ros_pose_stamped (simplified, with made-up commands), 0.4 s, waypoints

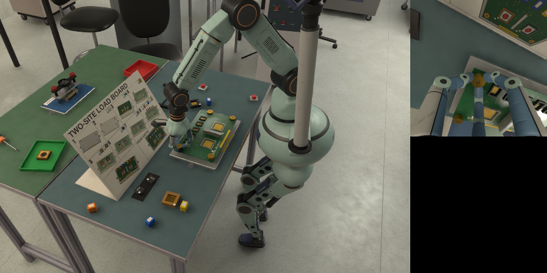R 366 262 48, 0 0 -100, -30 -95 0, 19, tips 0 -18 146, 14 10 146, -15 9 146. Base. Camera 69 1169 987, 15 -71 -68, -98 -21 1
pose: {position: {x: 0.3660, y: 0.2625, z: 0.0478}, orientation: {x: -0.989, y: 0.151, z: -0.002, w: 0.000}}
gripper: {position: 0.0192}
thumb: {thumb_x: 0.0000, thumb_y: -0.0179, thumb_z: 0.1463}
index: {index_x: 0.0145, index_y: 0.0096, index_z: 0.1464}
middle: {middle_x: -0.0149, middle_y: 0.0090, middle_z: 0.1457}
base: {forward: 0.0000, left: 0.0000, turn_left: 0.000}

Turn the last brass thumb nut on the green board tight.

pose: {position: {x: 0.3666, y: 0.2628, z: 0.0482}, orientation: {x: -0.966, y: 0.258, z: -0.001, w: 0.000}}
gripper: {position: 0.0043}
thumb: {thumb_x: -0.0010, thumb_y: 0.0057, thumb_z: 0.1333}
index: {index_x: -0.0111, index_y: -0.0087, index_z: 0.1273}
middle: {middle_x: 0.0091, middle_y: -0.0059, middle_z: 0.1294}
